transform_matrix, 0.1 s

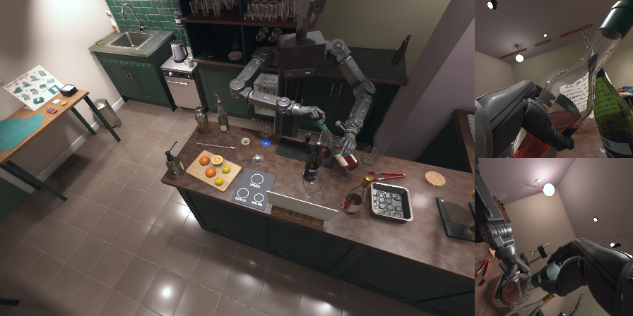R 589 23 325, 58 56 -59, 8 68 73, 26, tips 14 19 104, 21 56 105, 5 57 105, -9 36 47, -18 35 43. L 701 119 207, 55 -60 -59, -73 0 -68, 70, tips 13 5 104, 17 -82 106, 4 -74 107, -12 -74 103, -23 -79 90. Base. Camera 1430 -316 1141, -61 -8 -79, 0 99 -10
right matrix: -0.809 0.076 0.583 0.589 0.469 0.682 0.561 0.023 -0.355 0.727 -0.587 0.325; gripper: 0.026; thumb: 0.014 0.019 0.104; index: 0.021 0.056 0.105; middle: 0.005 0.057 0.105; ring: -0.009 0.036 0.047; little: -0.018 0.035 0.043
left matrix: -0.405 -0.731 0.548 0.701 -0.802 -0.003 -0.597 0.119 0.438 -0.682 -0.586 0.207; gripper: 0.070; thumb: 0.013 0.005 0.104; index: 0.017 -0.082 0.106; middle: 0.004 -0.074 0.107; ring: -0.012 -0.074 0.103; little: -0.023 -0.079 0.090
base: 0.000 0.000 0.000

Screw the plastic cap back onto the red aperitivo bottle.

right matrix: -0.732 -0.363 0.576 0.588 0.035 0.825 0.564 0.021 -0.680 0.433 -0.591 0.323; gripper: 0.011; thumb: 0.015 0.031 0.101; index: 0.019 0.050 0.103; middle: 0.005 0.051 0.103; ring: -0.009 0.036 0.046
left matrix: -0.406 -0.729 0.551 0.700 -0.806 0.002 -0.592 0.119 0.431 -0.684 -0.589 0.209; gripper: 0.055; thumb: 0.015 -0.053 0.094; index: 0.017 -0.056 0.107; middle: 0.003 -0.055 0.102; ring: -0.011 -0.069 0.103
